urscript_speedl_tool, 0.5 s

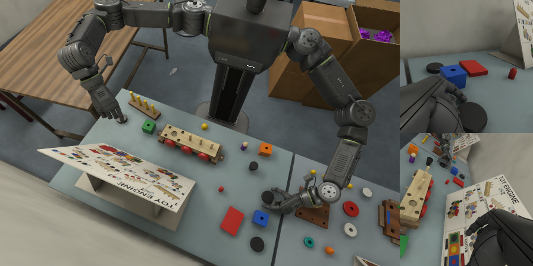R -247 594 373, 0 100 0, 61 0 -79, 38, tips 13 4 105, 13 74 105, 5 36 62, -8 34 55, -18 33 50. L 316 790 135, -58 69 43, 60 0 80, 42, tips 13 -2 104, 13 -77 105, 5 -36 62, -8 -33 55, -18 -33 50. Base. Camera 801, 5 89 46, 100 -6 0

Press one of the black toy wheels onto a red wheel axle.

speedl(in_tool([0.000, 0.000, 0.000, 0.00, 0.00, 0.00]), a=5) # right
rq_move(134) # right
set_thumb([0.000, 0.000, 0.000]) # right
set_index([0.000, 0.000, 0.000]) # right
set_middle([0.000, 0.000, 0.000]) # right
set_ring([0.000, 0.000, 0.000]) # right
set_little([0.000, 0.000, 0.000]) # right
speedl(in_tool([0.000, 0.000, 0.000, 0.00, 0.00, 0.00]), a=5) # left
rq_move(163) # left
set_thumb([0.000, -0.017, 0.000]) # left
set_index([-0.001, 0.018, -0.001]) # left
set_middle([0.000, 0.000, 0.000]) # left
set_ring([0.000, 0.000, 0.000]) # left
set_little([0.000, 0.000, 0.000]) # left
set_base([0.000, 0.000, 0.000])
